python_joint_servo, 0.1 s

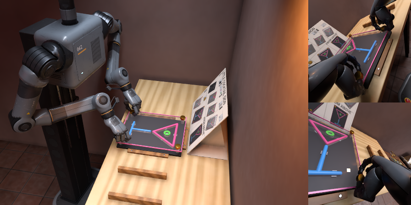R joints -26 20 -61 118 -48 -80 82, 283 -56 39, 1 2 -100, 92 -39 0, 9, tips 17 28 107, 26 64 109, 6 44 69, -13 40 61. L joints -26 66 -57 134 -32 -44 70, 242 159 37, -1 1 -100, -94 35 1, 10, tips 17 -28 107, 25 -63 108, 6 -44 69, -13 -40 61. Torso joints 815. Base. Camera 797 -937 1006, -29 75 -59, 93 37 1
right.servo_j([-0.446, 0.347, -1.063, 2.055, -0.832, -1.395, 1.437])
right.gripper.move(0.009)
right.move_thumb(0.017, 0.028, 0.107)
right.move_index(0.026, 0.064, 0.109)
right.move_middle(0.006, 0.044, 0.069)
right.move_ring(-0.013, 0.040, 0.061)
left.servo_j([-0.460, 1.161, -0.990, 2.335, -0.555, -0.762, 1.223])
left.gripper.move(0.010)
left.move_thumb(0.017, -0.028, 0.107)
left.move_index(0.025, -0.063, 0.108)
left.move_middle(0.006, -0.044, 0.069)
left.move_ring(-0.013, -0.040, 0.061)
torso.move(0.815)
base.move(0.000, 0.000, 0.000)

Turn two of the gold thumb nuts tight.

right.servo_j([-0.444, 0.137, -1.042, 1.923, -0.914, -1.656, 1.720])
right.gripper.move(0.000)
right.move_thumb(0.018, 0.033, 0.106)
right.move_index(0.025, 0.057, 0.106)
right.move_middle(0.006, 0.044, 0.067)
right.move_ring(-0.013, 0.040, 0.058)
left.servo_j([-0.201, 1.374, -1.134, 2.343, -0.317, -0.468, 0.928])
left.gripper.move(0.000)
left.move_thumb(0.018, -0.034, 0.105)
left.move_index(0.025, -0.058, 0.106)
left.move_middle(0.006, -0.044, 0.067)
left.move_ring(-0.013, -0.040, 0.059)
torso.move(0.814)
